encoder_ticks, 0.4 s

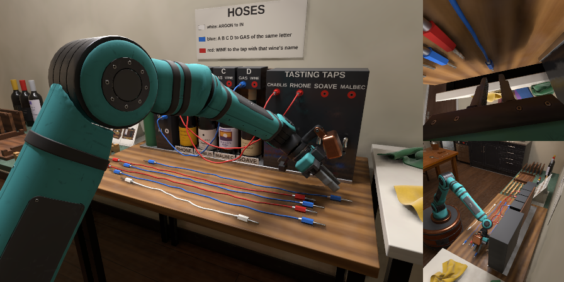R joints 17 30 85 -57 63 102, 870 -427 50, -3 -77 -64, 100 -3 0, 25. Camera 99 -403 427, 86 41 -32, 42 -91 -3
2246,2388,3021,1401,2760,3205,25

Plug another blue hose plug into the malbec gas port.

2247,2399,3035,1397,2746,3232,25
